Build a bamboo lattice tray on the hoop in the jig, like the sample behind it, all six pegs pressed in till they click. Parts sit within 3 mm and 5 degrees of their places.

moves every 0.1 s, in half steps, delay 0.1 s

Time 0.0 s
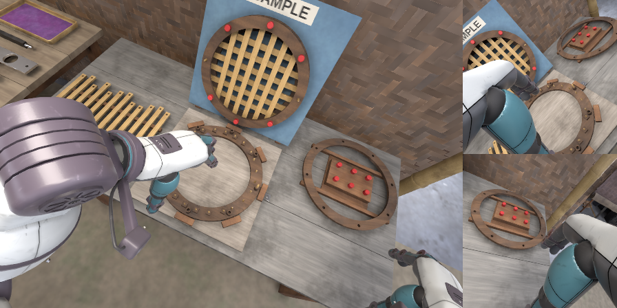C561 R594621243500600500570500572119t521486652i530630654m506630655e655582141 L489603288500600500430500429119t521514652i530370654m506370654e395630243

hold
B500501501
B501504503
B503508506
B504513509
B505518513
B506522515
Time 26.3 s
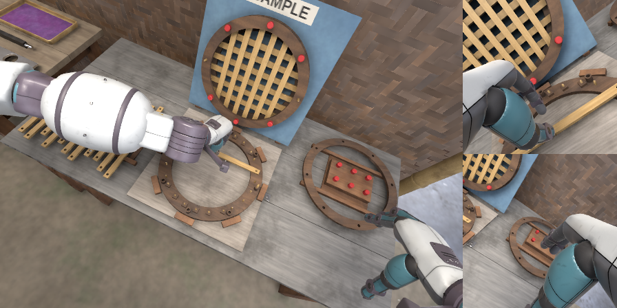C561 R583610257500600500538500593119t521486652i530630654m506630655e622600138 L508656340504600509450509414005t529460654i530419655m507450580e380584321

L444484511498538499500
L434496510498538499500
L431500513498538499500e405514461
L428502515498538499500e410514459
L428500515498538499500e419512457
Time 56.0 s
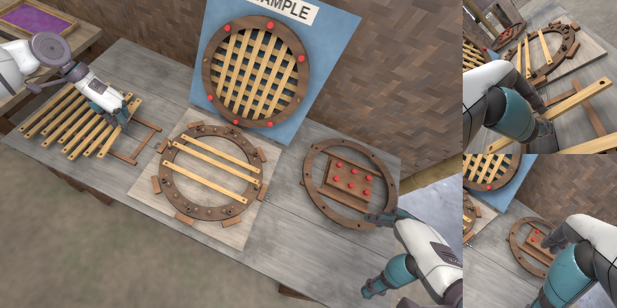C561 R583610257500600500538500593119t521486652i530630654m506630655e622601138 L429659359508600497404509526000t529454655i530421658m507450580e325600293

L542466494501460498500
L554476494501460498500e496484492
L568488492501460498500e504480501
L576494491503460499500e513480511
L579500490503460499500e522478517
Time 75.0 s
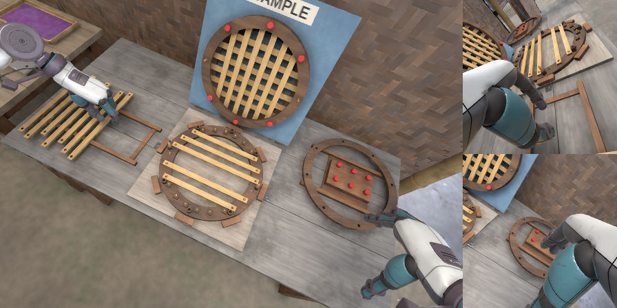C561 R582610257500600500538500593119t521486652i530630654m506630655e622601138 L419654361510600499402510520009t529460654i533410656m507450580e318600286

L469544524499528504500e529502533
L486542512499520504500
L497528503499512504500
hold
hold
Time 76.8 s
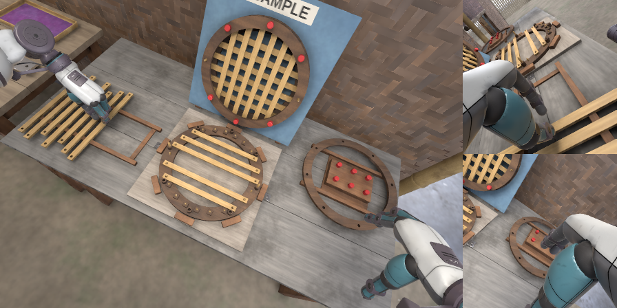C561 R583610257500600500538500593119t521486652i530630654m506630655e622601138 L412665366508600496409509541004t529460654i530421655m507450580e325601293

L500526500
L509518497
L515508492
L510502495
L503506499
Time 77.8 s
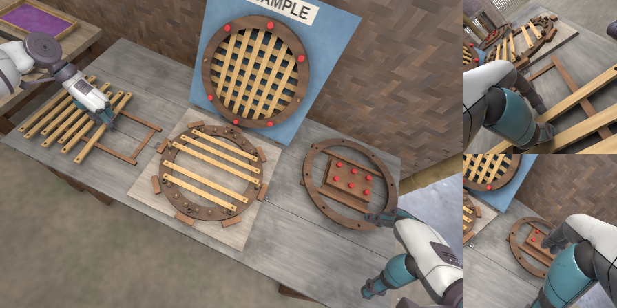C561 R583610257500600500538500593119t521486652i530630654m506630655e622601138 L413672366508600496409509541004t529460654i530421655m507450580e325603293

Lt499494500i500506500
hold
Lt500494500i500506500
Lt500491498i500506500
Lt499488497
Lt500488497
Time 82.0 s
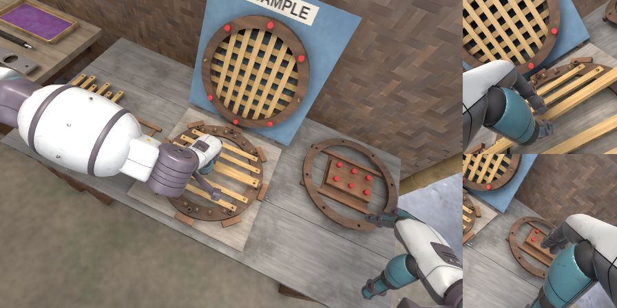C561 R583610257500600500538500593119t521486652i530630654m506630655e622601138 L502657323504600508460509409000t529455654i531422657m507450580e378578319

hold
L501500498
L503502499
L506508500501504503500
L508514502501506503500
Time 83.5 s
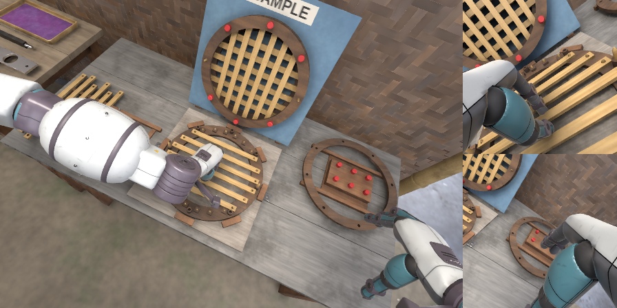C561 R582610257500600500538500593119t521486652i530630654m506630655e622601138 L503668323503600509456509410000t529455654i531422657m507450580e381584321

hold
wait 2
Lt503508500i497494500
Lt505508499
Lt507508499i497494500
Lt506511500i500494500
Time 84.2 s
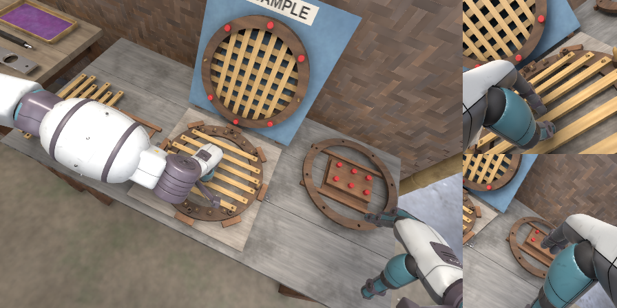C561 R583610257500600500538500593119t521486652i530630654m506630655e622601138 L503668323503600509456509410004t532458653i528418657m507450580e381585321

Lt503512502i502494500
Lt499508503i504494500
Lt495503503i504495500
Lt491499503i504495500
Lt488500502i502494500
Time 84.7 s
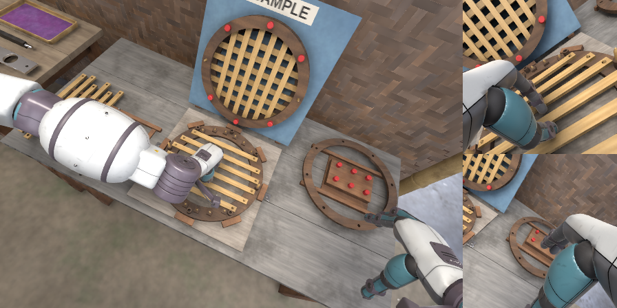C561 R583610257500600500538500593119t521486652i530630654m506630655e622601138 L503667323503600509457509410005t533459654i532417656m507450580e381584321

Lt489502501i499496499
Lt494505500i497499499
Lt503507500i497503499
L500498500t508507499i497506499
L500478500500502500500t509507499i497508499e497484495
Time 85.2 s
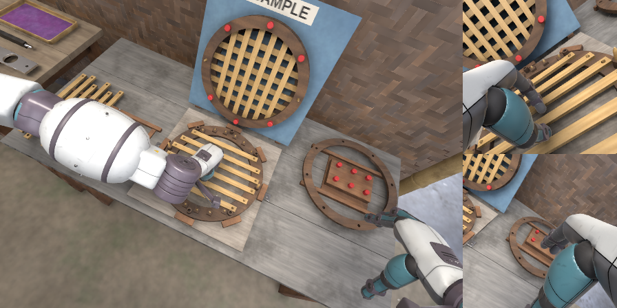C561 R583610257500600500538500593119t521486652i530630654m506630655e622601138 L503668323503600509456509410005t524459654i530417654m507450580e381585321

L498454499500506500500t510506499i500503500e482472490
L486436504500518500500t508502500i501499501e454468479
L469434513500530500500t500497501i502497501e420472468
L443452526498536499500t495495501e388490458
L423474538498536499500t494496500e371512450
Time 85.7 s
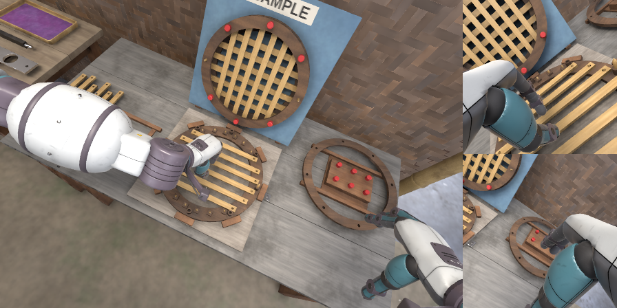C561 R583610257500600500538500593119t521486652i530630654m506630655e622601138 L499655324504600509443509418008t534463654i530420655m507450580e373579318

L408492546498536499500i500499500e367528443
L403498549498538499500t498499500e372530436
L401500548498538499500e381530432
L401500548498538499500e393544434
L399502547498536499500e408558439
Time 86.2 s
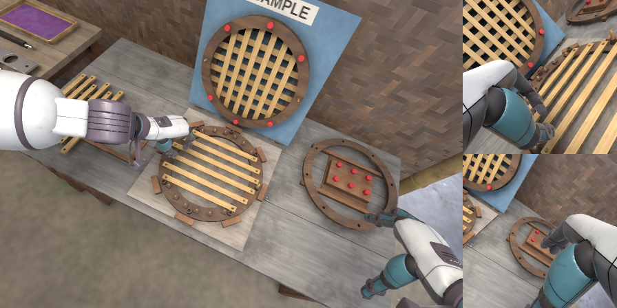C561 R583610257500600500538500593119t521486652i530630654m506630655e622601138 L476653336506600506419509441005t529460654i530419655m507450580e341584303

L399504547498536499500e420550441
L400502550498536499500e439536449
L401504548498538499500e451530455
L401502548498538499500
L399504547497536501500
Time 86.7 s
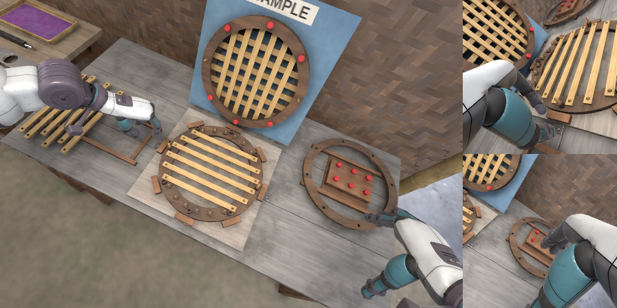C561 R583610257500600500538500593119t521486652i530630654m506630655e622600138 L450654348508600504405509471005t529460654i530419655m507450580e322595289

L401502548497536501500
L401504546497538501500e491512489
L401504548499538502500e498504499
L403502547499538502500e506502506
L406506545497538503500e512502514
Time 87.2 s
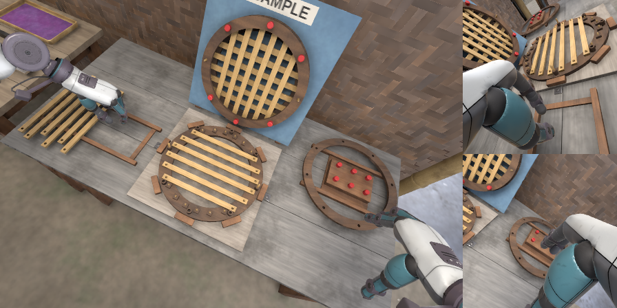C561 R583610257500600500538500593119t521486652i530630654m506630655e622600138 L425654360510600501401510503005t529460654i530419655m507450580e317600284

L413510543497538503500e522502524
L425522537497536503500e524500529
L440536529499534504500
L460544519499528504500
L482542509499520504500
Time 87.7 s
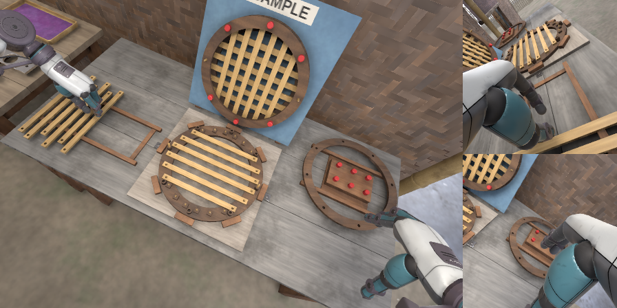C561 R583610257500600500538500593119t521486652i530630654m506630655e622601138 L406659369510600498406510534005t529460654i530419655m507450580e321601289

L493528502499512504500
hold
L500500500
hold
L500502500
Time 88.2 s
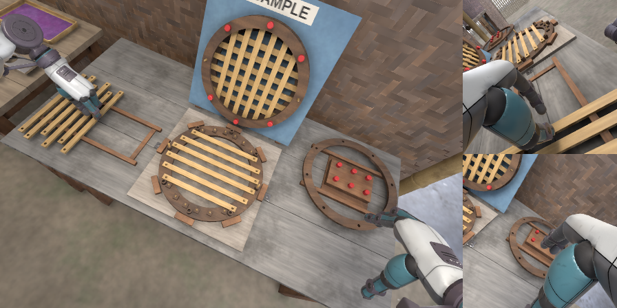C561 R583610257500600500538500593119t521486652i530630654m506630655e622601138 L404664370508600497409509541005t529460654i530419655m507450580e323602292

L499510502
L499518502
L500524500
L501524498
L508518494
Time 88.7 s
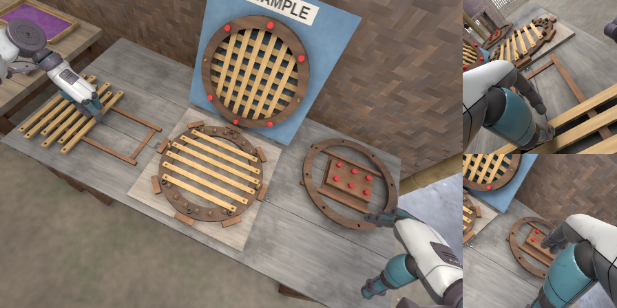C561 R583610257500600500538500593119t521486652i530630654m506630655e622601138 L404667370508600497409508541005t529460654i530419655m507450580e324603292

L515508492
L512504495
L503510499t500499499
L497514501
L497514501
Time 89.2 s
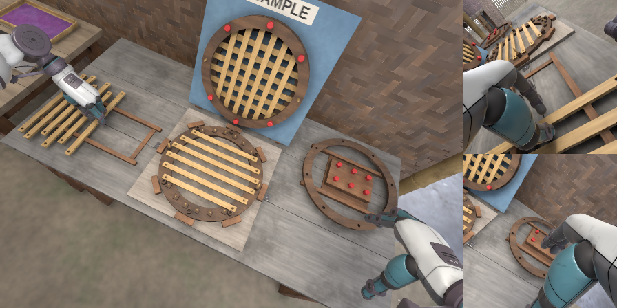C561 R583610257500600500538500593119t521486652i530630654m506630655e622601138 L406670369508600497409508541004t529459654i530419655m507450580e324604292

L499510502
L500504500t500501501
hold
hold
Lt500494500i500506500
hold
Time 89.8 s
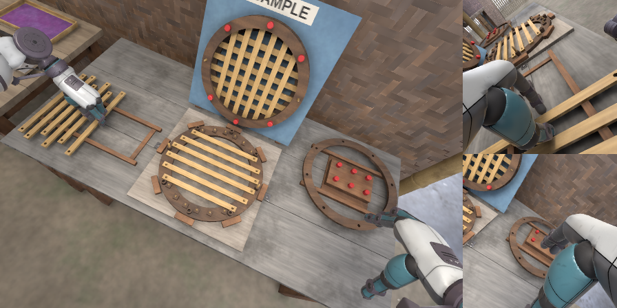C561 R583610257500600500538500593119t521486652i530630654m506630655e622601138 L406671369508600497409508541005t529460654i530419655m507450580e324605292

Li500506500
Lt499494499i501506500
Lt499490498
Lt500486496i501506500
Lt501485496
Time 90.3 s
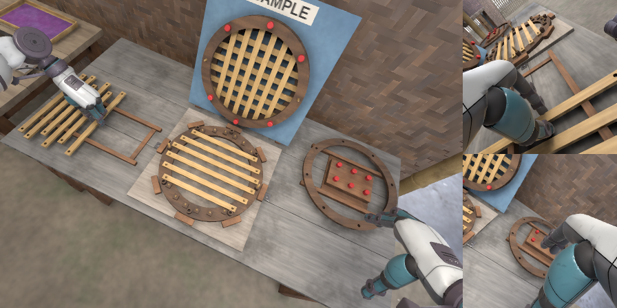C561 R583610257500600500538500593119t521486652i530630654m506630655e622601138 L406671369508600497409508541000t528455654i531422656m507450580e324605292

Lt502487496
Li499510498
hold
hold
L500480500e500488500
L502454501e499482497
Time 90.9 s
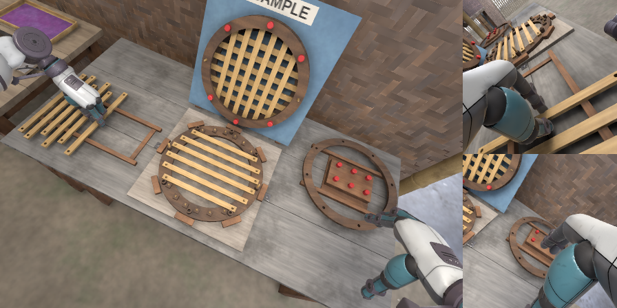C561 R583610257500600500538500593119t521486652i530630654m506630655e622601138 L406671369508600497409508541000t529452654i531420658m507450580e324605292

L514424496e497476495
L529414488e501478498
L560428477e508482507
L586458467e513484513
L605484460e521486519
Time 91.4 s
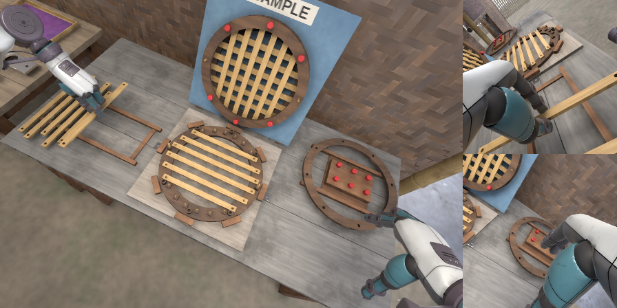C561 R582610257500600500538500593119t521486652i530630654m506630655e622600138 L412655367508600497409508540000t529452654i531420658m507450580e324599292

L608494459e524490522
L608500459e528492524
L608500459e531492527
L608500457e535492528
L608502457e538492531
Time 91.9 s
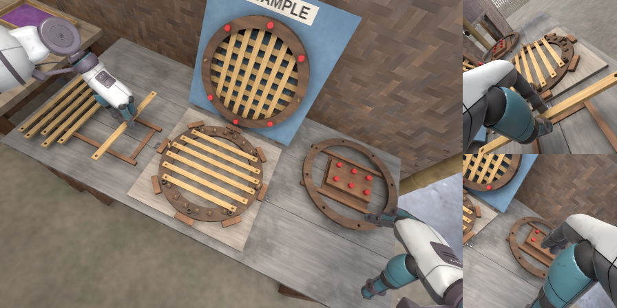C561 R583610257500600500538500593119t521486652i530630654m506630655e622601138 L439652356507600497409508541000t529452654i532420658m507450580e331596298

L610500458e544488533
L608500459499498496500e548488534
L608500459e552488534
L608502457e558488535
L610500458e564488537
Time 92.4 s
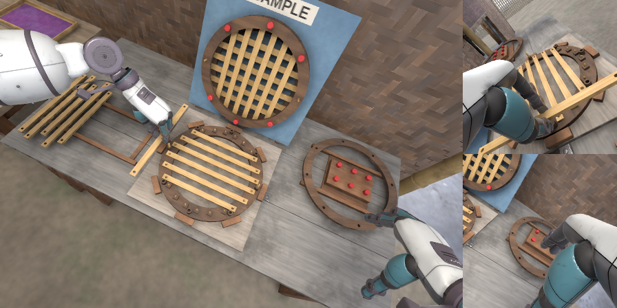C561 R583610257500600500538500593119t521486652i530630654m506630655e622600138 L467652345508600496409509540000t529452654i532420658m507450580e344593307

L610500458e570488537
L610500460e571482533
L608502457e576482533
L608500457e578486531
L608502459e587488530
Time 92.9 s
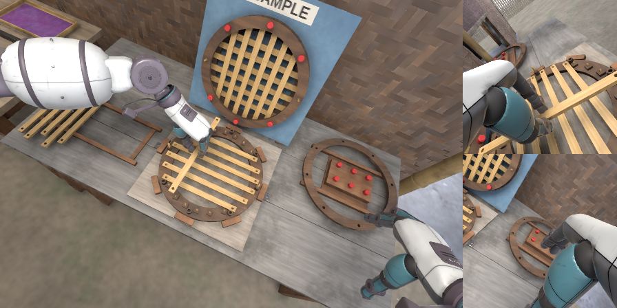C561 R583610257500600500538500593119t521486652i530630654m506630655e622601138 L494653334508600496409509540000t529452654i532420658m507450580e362589316

L603512462e584492527
L593526465e577500523
L564536477e556506516
L533546488e530514510
L509530499
